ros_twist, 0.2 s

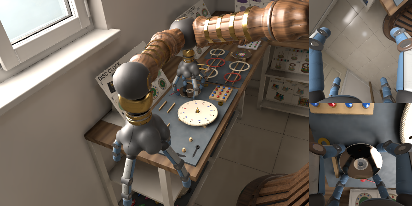R 648 -194 30, 0 0 -100, 71 71 0, 115, tips 0 -67 179, 68 0 179, 0 68 179, -67 0 179. L 446 550 291, 0 0 -100, 0 -100 0, 195, tips 0 110 179, 110 0 179, 0 -110 179, -110 0 179. Camera 141 940 867, 45 -67 -59, -87 -48 -11

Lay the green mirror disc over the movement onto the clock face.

right_twist: {linear: {x: -0.007, y: 0.014, z: 0.061}, angular: {x: 0.00, y: 0.00, z: 0.00}}
right_gripper: {position: 0.100}
right_thumb: {thumb_x: 0.000, thumb_y: 0.000, thumb_z: 0.000}
right_index: {index_x: 0.000, index_y: 0.000, index_z: 0.000}
right_middle: {middle_x: 0.000, middle_y: 0.000, middle_z: 0.000}
right_ring: {ring_x: 0.000, ring_y: 0.000, ring_z: 0.000}
left_twist: {linear: {x: 0.001, y: 0.000, z: -0.001}, angular: {x: 0.00, y: 0.00, z: 0.00}}
left_gripper: {position: 0.195}
left_thumb: {thumb_x: 0.000, thumb_y: 0.000, thumb_z: 0.000}
left_index: {index_x: 0.000, index_y: 0.000, index_z: 0.000}
left_middle: {middle_x: 0.000, middle_y: 0.000, middle_z: 0.000}
left_ring: {ring_x: 0.000, ring_y: 0.000, ring_z: 0.000}
